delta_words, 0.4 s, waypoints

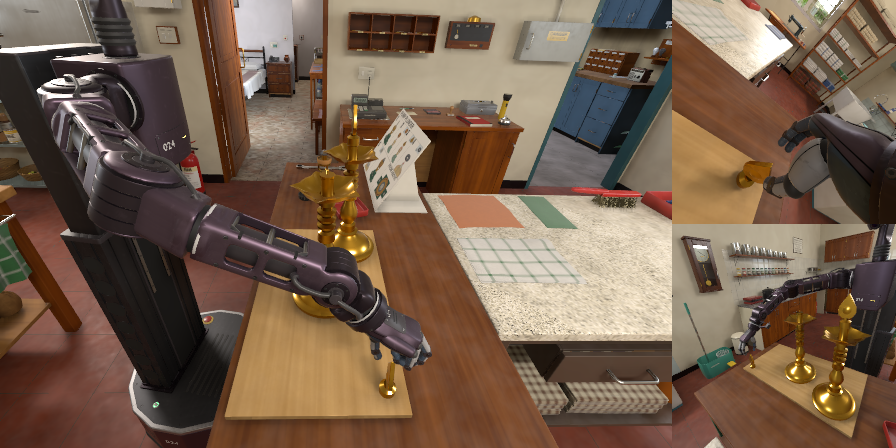R 112 456 308, 4 100 0, 99 -4 -9, 42, tips 13 12 104, 20 66 105, 5 66 105, -8 33 56, -18 33 50. Base. Camera 1395, 2 55 84, 100 -3 0

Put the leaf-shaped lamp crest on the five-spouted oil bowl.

R down 4 cw 1 close 9t500505500i500496500m500495500r500500500l500500500 B500500500
